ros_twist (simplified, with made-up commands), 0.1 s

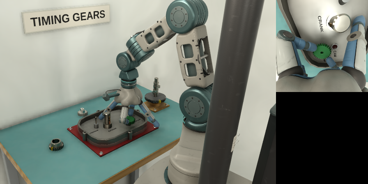R 430 -141 31, -1 1 -100, 46 -89 -1, 44, tips 0 -32 128, 115 0 146, 0 31 128, -115 0 146. Base. Camera -212 579 616, 58 -70 -42, -76 -65 3

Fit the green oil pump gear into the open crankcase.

twist: {linear: {x: 0.001, y: -0.002, z: -0.020}, angular: {x: 0.00, y: 0.00, z: 0.00}}
gripper: {position: 0.042}
thumb: {thumb_x: 0.000, thumb_y: 0.000, thumb_z: 0.000}
index: {index_x: 0.000, index_y: 0.000, index_z: 0.000}
middle: {middle_x: 0.000, middle_y: 0.000, middle_z: 0.000}
ring: {ring_x: -0.007, ring_y: 0.000, ring_z: -0.011}
cmd_vel: {linear: {x: 0.000, y: 0.000}, angular: {z: 0.00}}
